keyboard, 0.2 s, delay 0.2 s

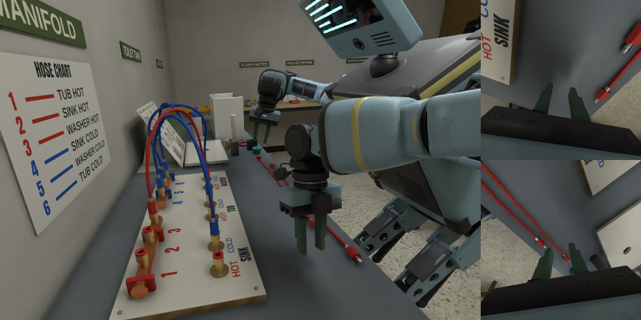R 68 246 987, -18 96 19, -96 -21 16, 31. L 127 327 425, 1 98 -18, 94 5 34, 31. Base. Camera 380, -1 32 95, 100 4 0

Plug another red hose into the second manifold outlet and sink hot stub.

R> d14 f19 w4 i7 q4 l3 L> d25 r2 w8 k6 e2 l2
